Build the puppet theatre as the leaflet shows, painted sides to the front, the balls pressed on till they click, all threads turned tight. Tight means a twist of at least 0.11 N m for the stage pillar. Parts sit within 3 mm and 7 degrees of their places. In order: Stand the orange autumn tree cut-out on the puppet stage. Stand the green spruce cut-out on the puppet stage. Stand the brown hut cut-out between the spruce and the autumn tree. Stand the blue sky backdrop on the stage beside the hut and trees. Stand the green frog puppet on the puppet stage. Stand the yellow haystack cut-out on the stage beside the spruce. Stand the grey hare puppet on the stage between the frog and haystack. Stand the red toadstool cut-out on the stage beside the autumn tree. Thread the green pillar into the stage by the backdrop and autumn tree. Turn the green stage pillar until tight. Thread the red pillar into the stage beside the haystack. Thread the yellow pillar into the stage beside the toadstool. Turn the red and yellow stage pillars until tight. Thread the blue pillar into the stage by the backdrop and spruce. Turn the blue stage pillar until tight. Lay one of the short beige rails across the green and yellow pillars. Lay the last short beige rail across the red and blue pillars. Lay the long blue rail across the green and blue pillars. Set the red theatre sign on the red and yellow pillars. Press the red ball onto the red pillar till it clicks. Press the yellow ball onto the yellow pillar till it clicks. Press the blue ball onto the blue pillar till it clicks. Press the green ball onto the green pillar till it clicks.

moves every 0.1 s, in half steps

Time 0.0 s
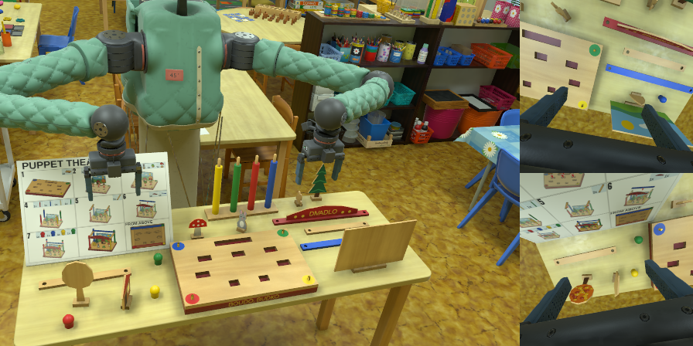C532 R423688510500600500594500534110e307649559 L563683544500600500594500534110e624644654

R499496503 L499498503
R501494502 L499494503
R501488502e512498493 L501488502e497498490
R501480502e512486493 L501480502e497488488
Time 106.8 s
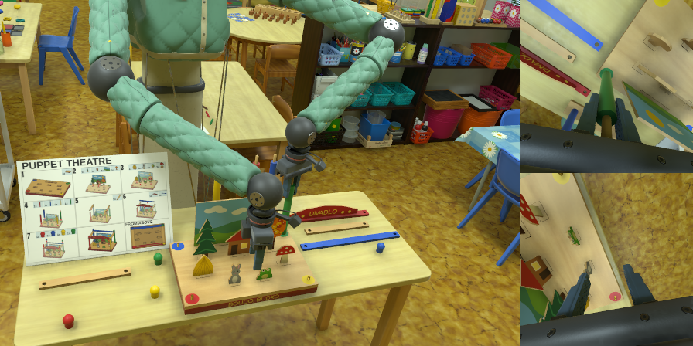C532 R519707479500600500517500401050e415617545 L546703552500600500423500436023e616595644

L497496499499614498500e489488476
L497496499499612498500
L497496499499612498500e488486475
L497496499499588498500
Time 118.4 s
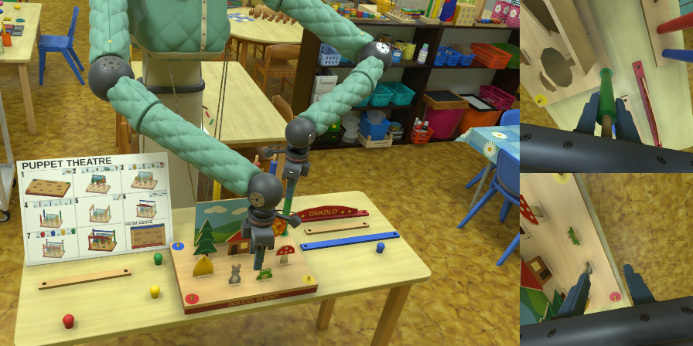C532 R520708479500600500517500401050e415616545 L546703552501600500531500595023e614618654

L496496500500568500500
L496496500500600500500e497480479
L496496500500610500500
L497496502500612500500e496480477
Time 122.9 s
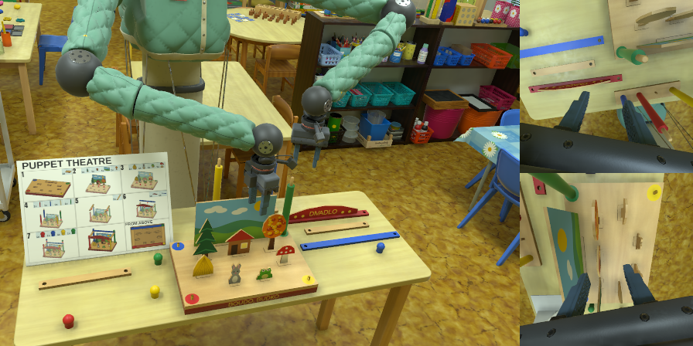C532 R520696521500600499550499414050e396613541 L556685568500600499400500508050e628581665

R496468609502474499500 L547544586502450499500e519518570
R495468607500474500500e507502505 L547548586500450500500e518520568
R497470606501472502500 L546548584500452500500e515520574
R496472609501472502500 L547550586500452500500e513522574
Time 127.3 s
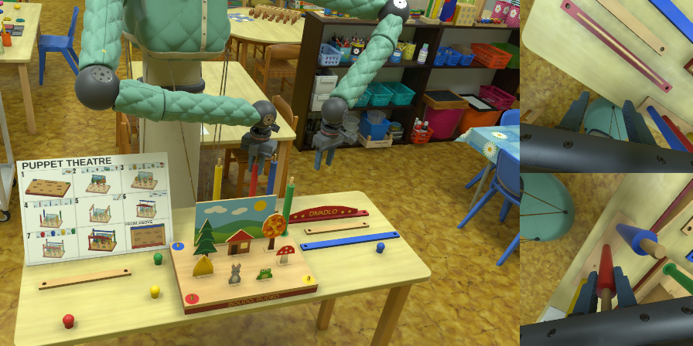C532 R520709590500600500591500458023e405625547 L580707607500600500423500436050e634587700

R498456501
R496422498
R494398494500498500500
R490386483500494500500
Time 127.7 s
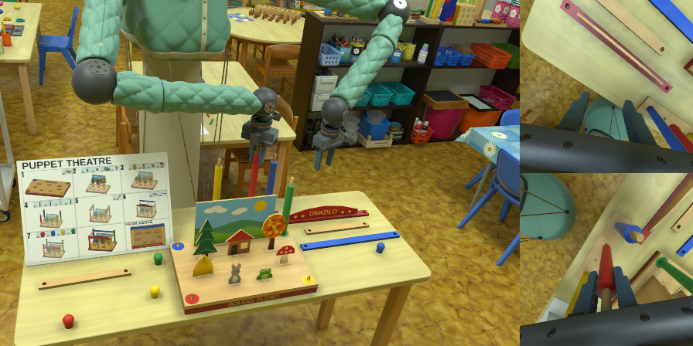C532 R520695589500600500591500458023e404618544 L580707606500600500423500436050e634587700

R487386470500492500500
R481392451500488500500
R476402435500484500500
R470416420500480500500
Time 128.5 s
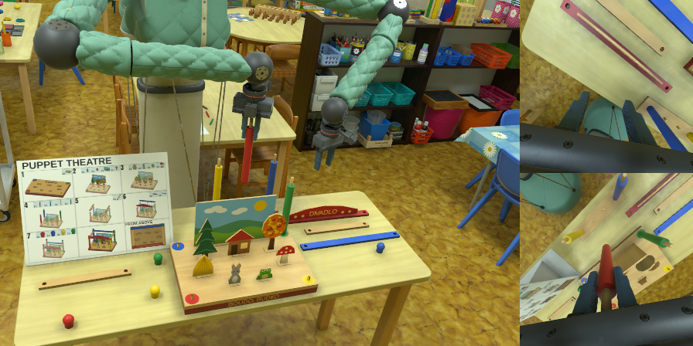C532 R510661560500600500598500483023e386594536 L580707606500600500423500436050e634587701

R462470395500472500500
R460476391498474501500
R461480389497472499500
R462488390499472498500
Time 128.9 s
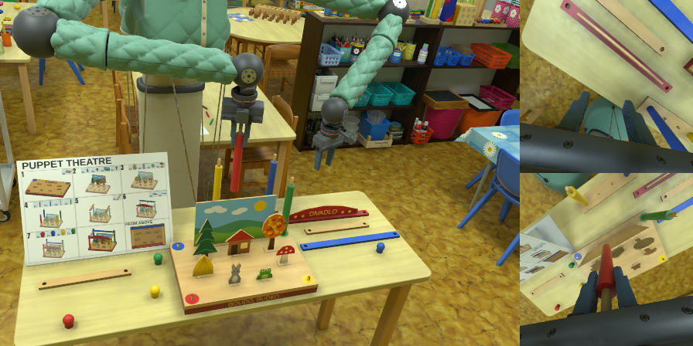C532 R502657537500600500600500503023e376588535 L580707606500600500423500436050e634587701

R459492390500472500500
R459498390500472500500
R458502388498472501500
R458512388498472501500
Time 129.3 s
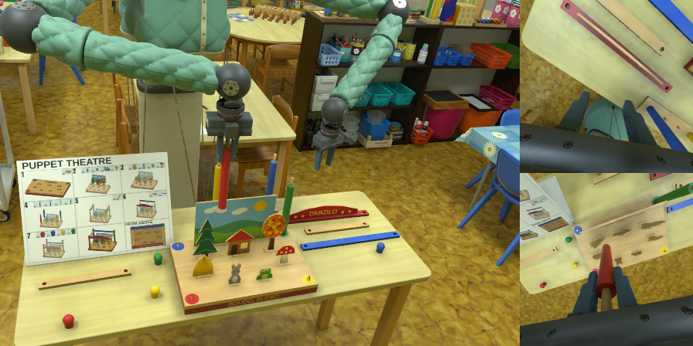C532 R495656517500600501598500520023e369586536 L580707606500600500423500436050e635587701

R461518393499472498500
R463530397499472498500
R464542398497474499500
R465558407498476501500
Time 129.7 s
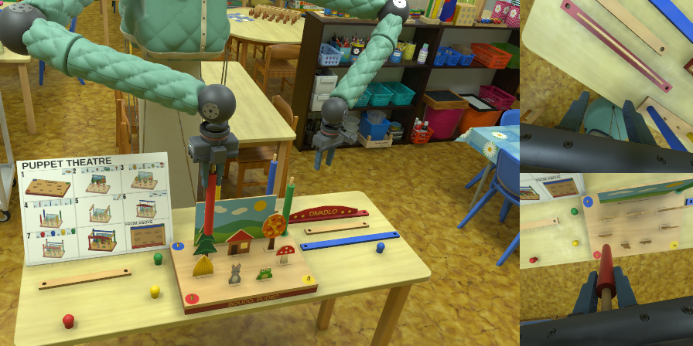C532 R486663492500600500591500541023e368588536 L580707607500600500423500436050e635587701

R469572419500480500500
R475588433500482500500
R481598451497486499500
R488596472497492499500
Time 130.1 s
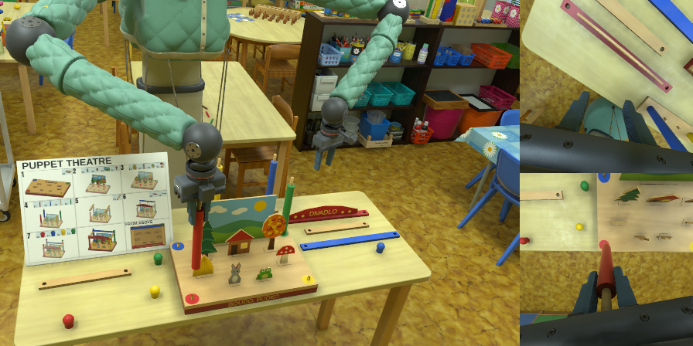C532 R481680477500600501585500553023e372596537 L580707606500600500423500436050e635587701

R491590484
R495568496500498500500
R497548502
R499522503
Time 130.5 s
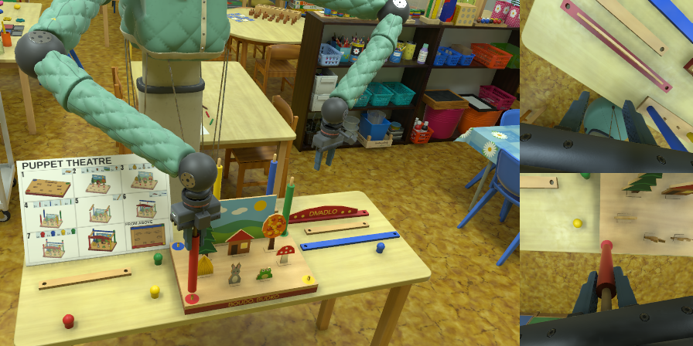C532 R480696475500600501584500554023e375603538 L580707606500600500423500436050e635587701

R499508503
hold
hold
hold
R497502499
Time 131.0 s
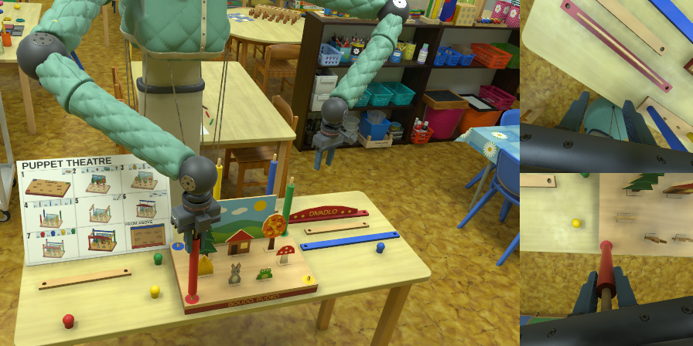C532 R480697475500600500584500554023e376604538 L580707607500600500423500436050e635587701

R497508499
R498510501
R498508501
R497504502
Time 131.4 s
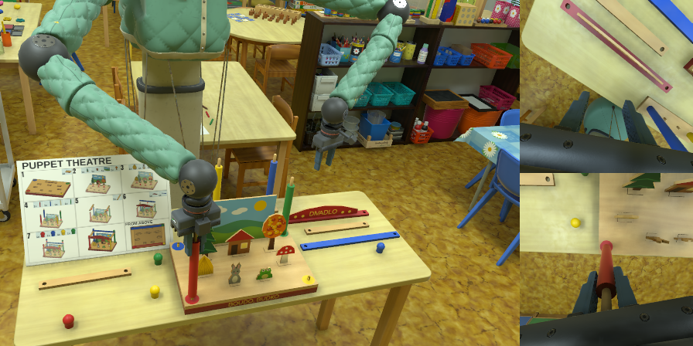C532 R480700474500600501584500554023e377605539 L580707606500600500423500436050e635587701

R497502502
R498504504
R499508503
R498508501
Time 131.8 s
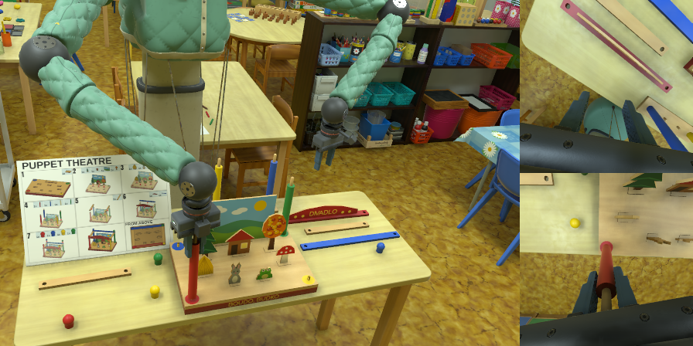C532 R480701475500600500584500554023e377606539 L580707607500600500423500436050e635587701

R498506501
hold
hold
L485488497500492500500
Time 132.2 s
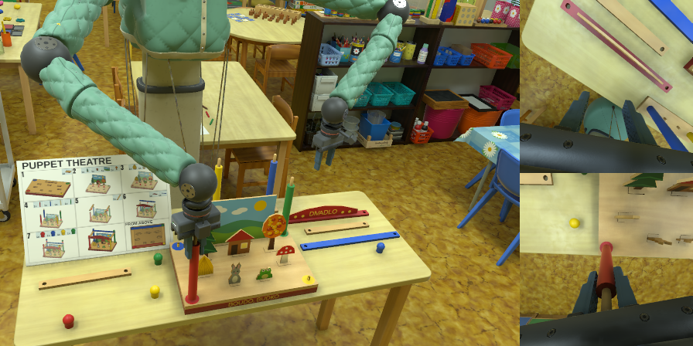C532 R480702475500600501584500554023e377607539 L580707607500600500423500436050e635587701

L470478492500482500500
L448466486500468500500
L431462480500456500500e494504446
L417460476500448500500e491506433
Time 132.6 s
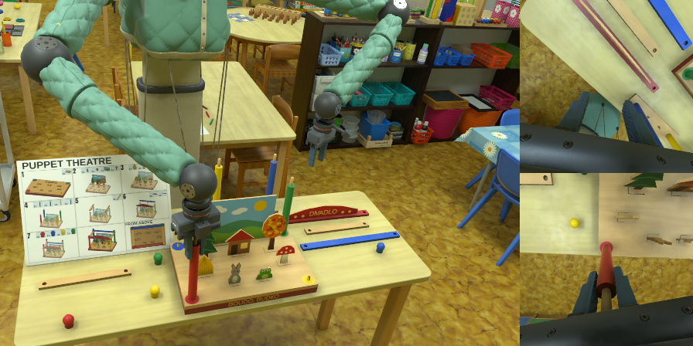C532 R480702475500600501584500554023e377607539 L573703604500600500435500424050e634587696

L411460473500442500500e489512430
L409460474500442500500e486524432
L411462473500442500500e484524428
L412464475500442500500e481520423
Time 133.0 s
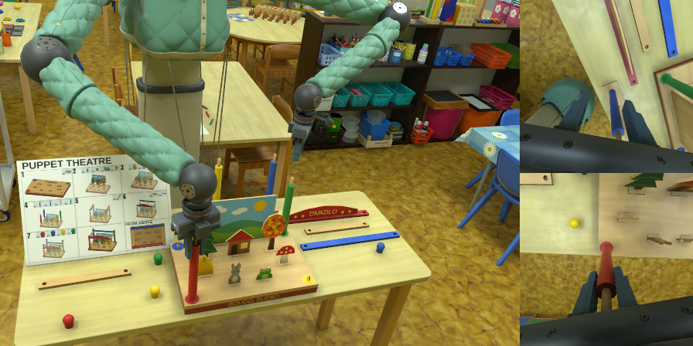C532 R480702475500600501584500554023e378607539 L553694598500600500475500403050e632590684

L409462474500442500500
L407464475500442500500
L406464473500440500500
L409464474500440500500e471522418
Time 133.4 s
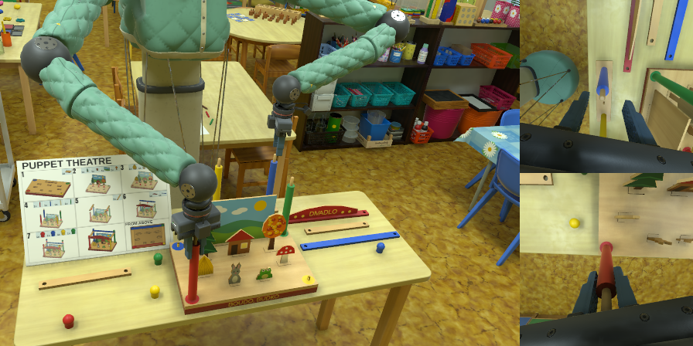C532 R480702475500600501584500554023e378607539 L534687593500600500517500401050e627594669

L409466474500442500500e467520415
L408470472500442500500e463526415
L408472472501440502500e456530417
L409476474500440500500e453534419
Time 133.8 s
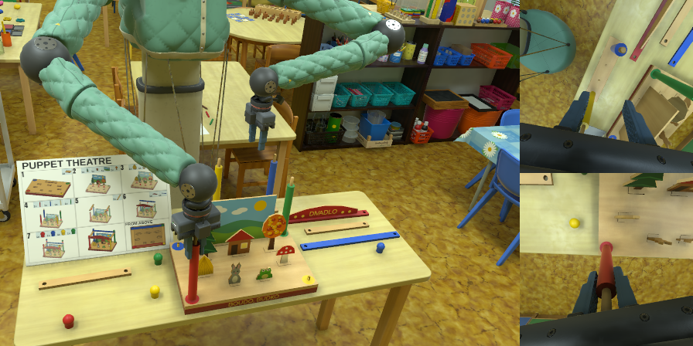C532 R480702475500600501584500554023e378607539 L516681587500600500555500417050e620599653

L406480473500440500500e449532416
L409488474500442500500
L412498475498444501500
L423518480498452501500
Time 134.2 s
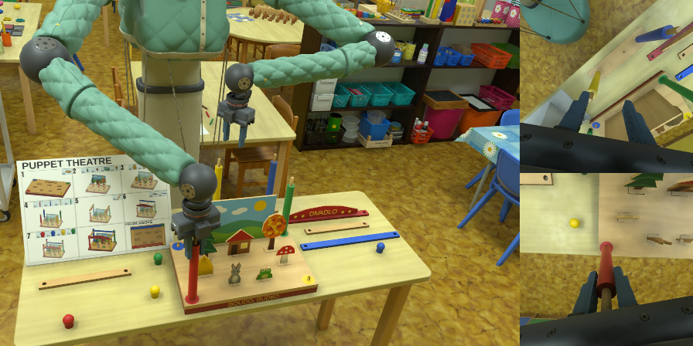C532 R480702475500600501584500554023e378607539 L497679582500600500585500447050e608606637

L443532485500462500500
L467536491500478500500
L485534497498490501500
L497522502
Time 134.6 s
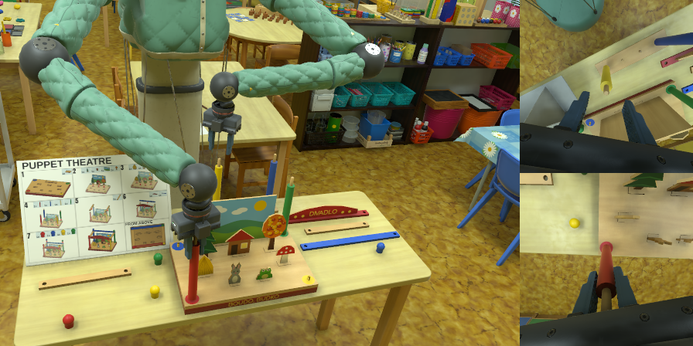C532 R480702475500600501584500554023e378606539 L489686579500600500593500464050e602614632

hold
L501500502500500500500
L499498503
hold
hold
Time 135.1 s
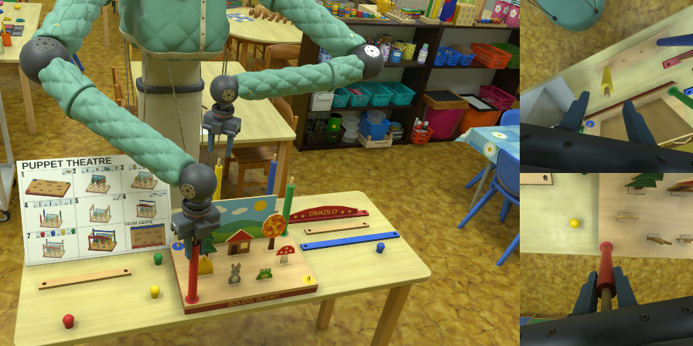C532 R480702475500600501584500554023e377607539 L489688580500600500593500464050e602615632

L500520500
L500542500e492514498
L499562503
L499568503
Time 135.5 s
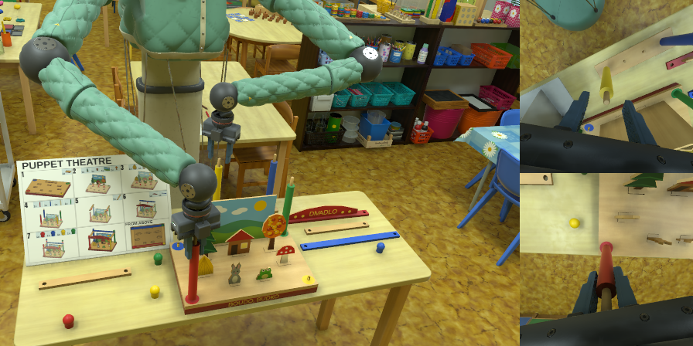C532 R480702475500600501584500554023e377607539 L489695579500600500593500464050e601618632

L499570503
L500556500
L499540503
L499522503
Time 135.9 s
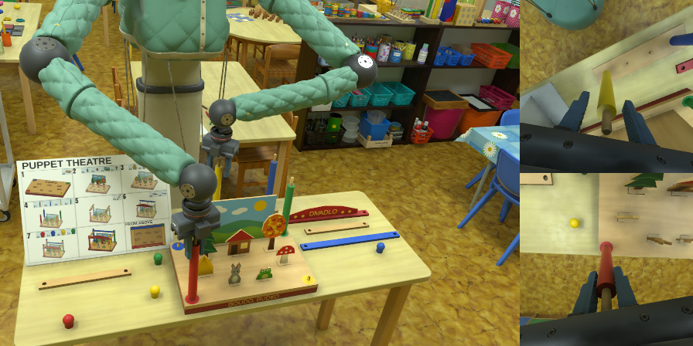C532 R480702475500600501584500554023e377607539 L489708579500600500593500464050e599624634

hold
hold
hold
L499498503499500498460
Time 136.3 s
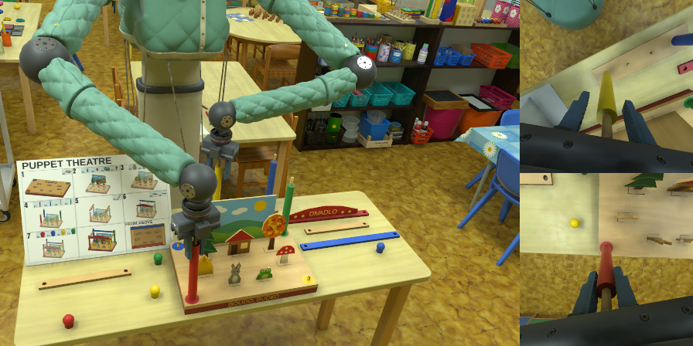C532 R480702475500600501584500554023e377607539 L489709579500600500593500464050e598625634

L499498503499500498460
L499498503500500500460
L500498500500500500477
hold
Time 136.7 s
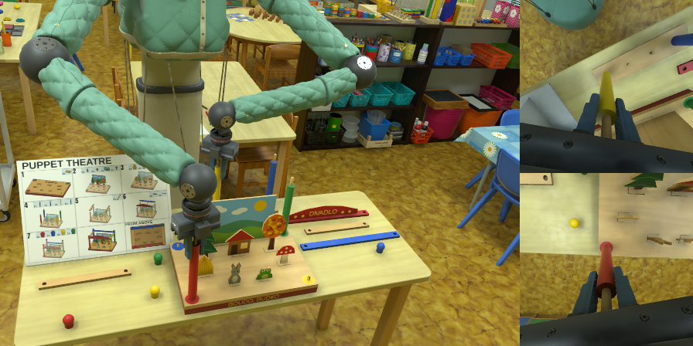C532 R480702475500600501584500554023e377607539 L489709579500600500593500464023e598625634

hold
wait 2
L499478503
L499456503e506476490
L500424500500498500500
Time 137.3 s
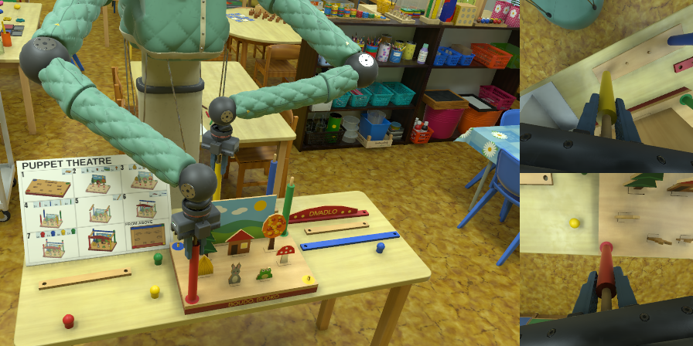C532 R480702475500600501584500554023e377607539 L489703579500600500593500464023e599623634

L503404498500496500500
L510390490500488500500
L518388483500480500500e517450493
L528394472500470500500e519448496
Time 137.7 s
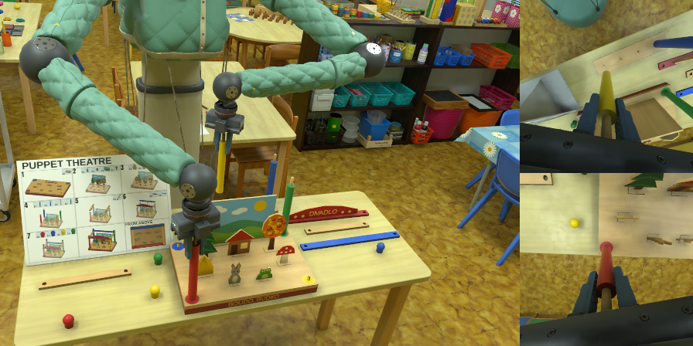C532 R480702475500600501584500554023e377607539 L491685577500600499596500471023e603614633

L538402462500460500500
L546414452500450500500
L551426445500444500500
L556440442500440500500
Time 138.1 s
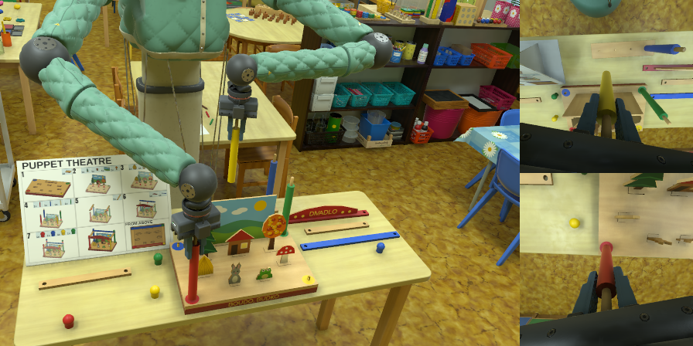C532 R480702475500600501584500554023e377606539 L502665566500600500599500510023e607605634

L561450437500436500500e509480504
L561462437500436500500e504484500
L560468435500434500500e501492497
L561474434499432498500e498500497
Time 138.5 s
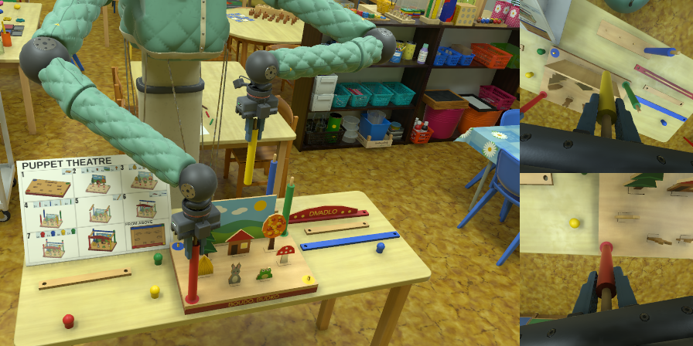C532 R480702475500600501584500554023e377606539 L514658552500600500584500554023e609602635

L564480435499434498500e497500495
L566484434497432499500e496498493
L562488436498432501500
L561492434500432500500
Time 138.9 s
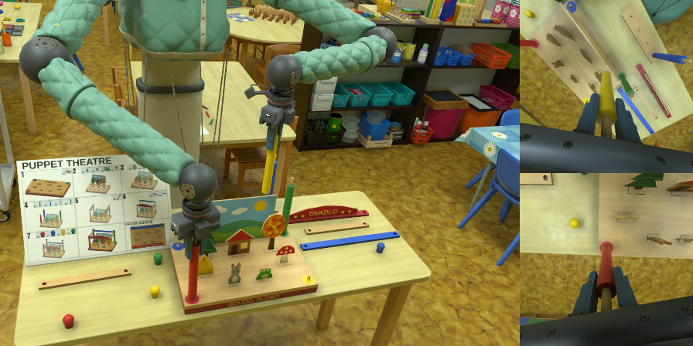C532 R480702475500600501584500554023e377606539 L528655538499600500548500588023e609601636

L561498434499434498500
L563502433499432498500
L561506434499432498500e478510474
L561514434499432498500e476508470
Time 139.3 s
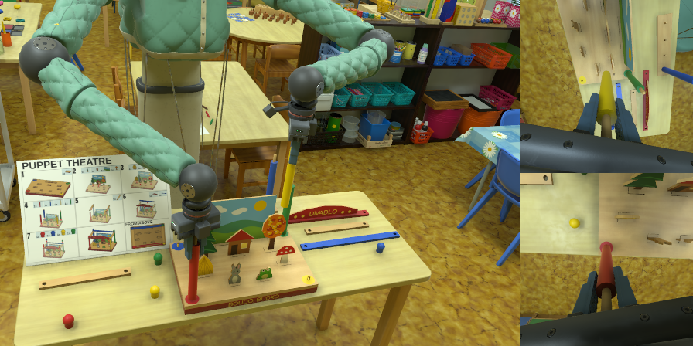C532 R480702475500600501584500554023e377606539 L541657524500600500502500600023e607602633

L561520434497434499500e472514468
L562532436498434501500e468520465
L557542439500438500500
L555560443499442498500
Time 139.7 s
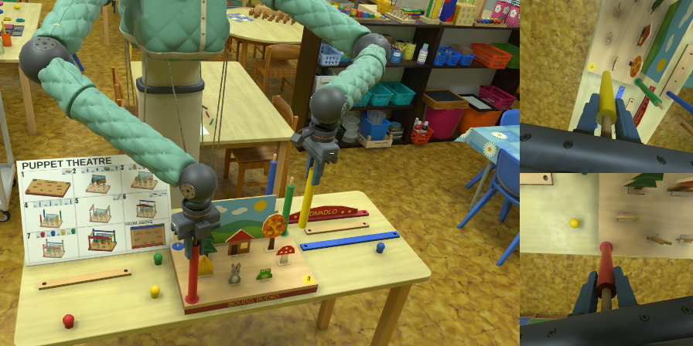C532 R480702475500600501584500554023e377606539 L554665510499600501457499590023e603605629

L547574450499448498500
L537588460499458498500
L527594471499468498500e452542465
L515592482497480499500e456540468
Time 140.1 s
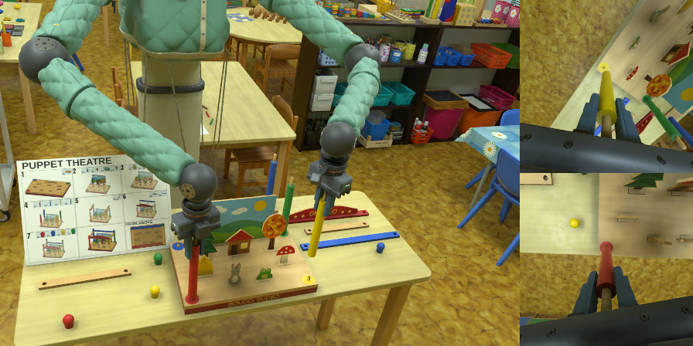C532 R480702475500600501584500554023e377606539 L562683502500600501433499574023e596612624

L508584491497490499500e460538475
L501566497499496498500
L498542501
L497522502
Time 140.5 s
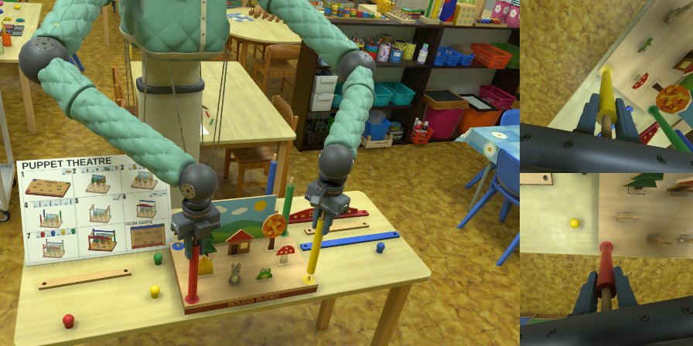C532 R480702475500600501584500554023e377606539 L563695501500600500430500572023e593618623

L497508502
hold
hold
hold
L498502501
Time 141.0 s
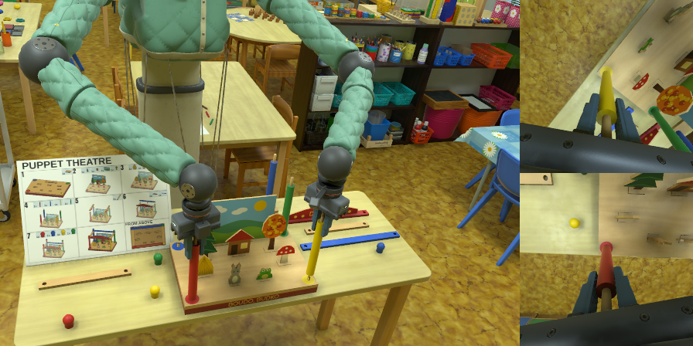C532 R480702475500600501584500554023e377606539 L562697501500600500430500572023e592619623

L498508501
L497510502
L499508503
L499506503
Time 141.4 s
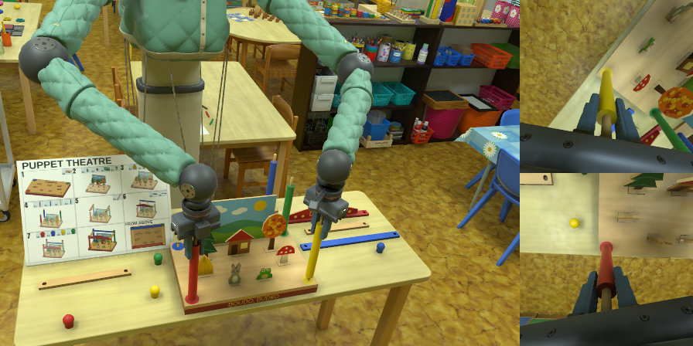C532 R480702475500600501584500554023e377606539 L562699501500600500430500572023e591620623

L499504503
L497504502
L498506501
L498508501
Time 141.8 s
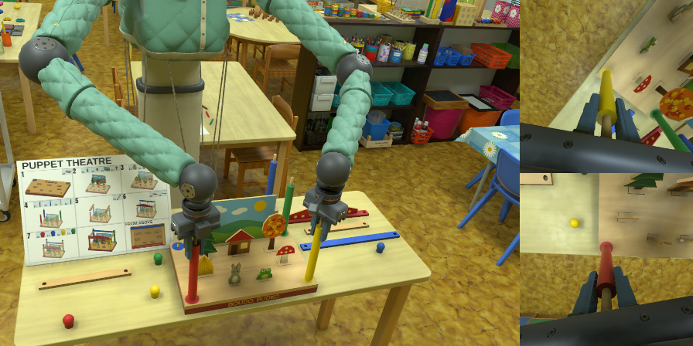C532 R480702475500600501584500554023e377606539 L562701501500600500430500572023e591621623

L498506501
L499502503
hold
hold
R498502501498542501500 L498500501500542500500
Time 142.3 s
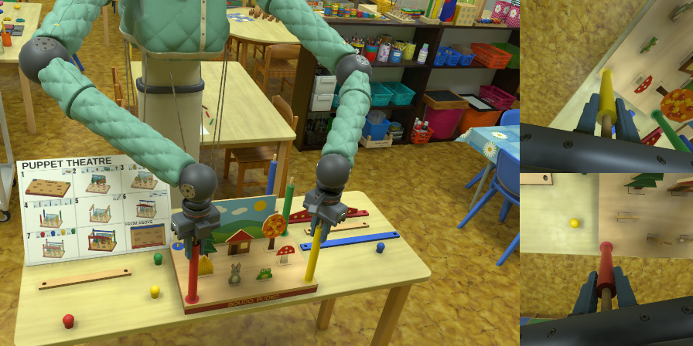C532 R480702475500600501584500554023e377606539 L562702501500600500430500572023e591621623

R497502502498586501500 L498500501500586500500e483488475
R496502500500608500500 L498500501500610500500
R497502499500610500500e524516505 L499500503500612500500
R497502502498610501500 L499500503500610500500
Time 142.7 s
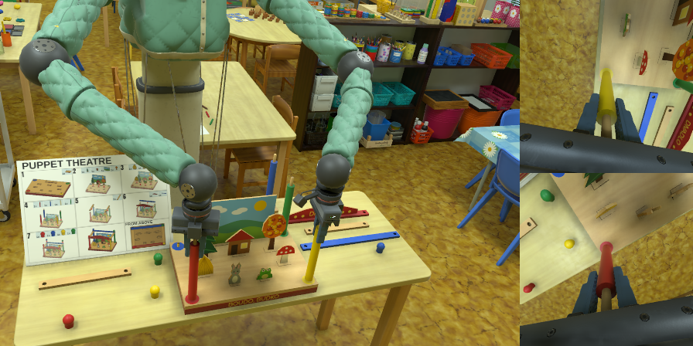C532 R480702475500600501600500491023e377608539 L562702501500600500491500600023e591618622

R497502502498608501500 L499500503500608500500
R496502500500612500500 L497500502500610500500e483492478
R496502500500610500500 L498500504500610500500
R496502500498608501500 L499500503500610500500
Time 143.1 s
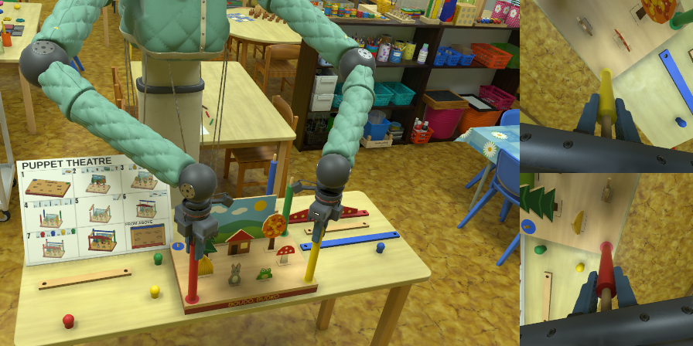C532 R480702475500600500565500424023e376609540 L562702501500600500563500578023e592615621

R496502500500610500500 L498500501500612500500e482494481
R496502500500612500500 L499500503499610498500
R497502502500610500500 L498500504499608498500
R497502502500612500500 L499498503499610498500e483496478
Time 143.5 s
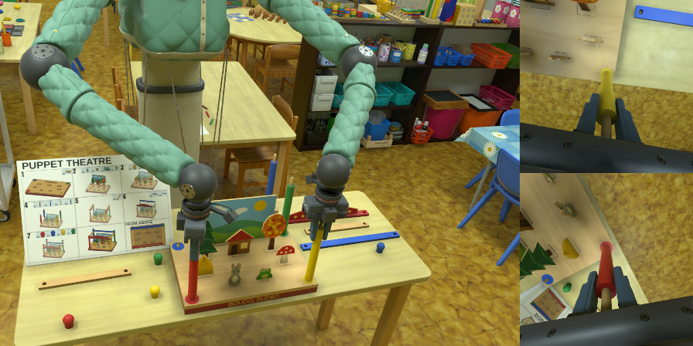C532 R480702475500600500493500400023e376612541 L562702501500600500599500510023e593613621

R497502502500608500500 L499498503500608500500
R497500502500610500500 L498498501499610498500
R497500502500610500500 L498498504499610498500e482498481
R497500502500610500500 L499498503500610500500
